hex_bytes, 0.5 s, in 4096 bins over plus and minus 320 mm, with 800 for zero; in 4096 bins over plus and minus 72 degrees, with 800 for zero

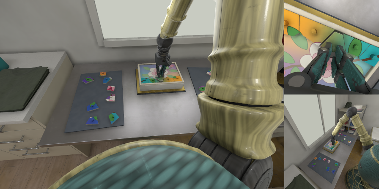R 123 537 640, 1 100 0, -99 1 -16, 11. Base. Head -32 50. Camera 1429, 0 77 64, 100 0 0

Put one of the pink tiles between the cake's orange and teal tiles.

80480383B800800800EAB800800800800800
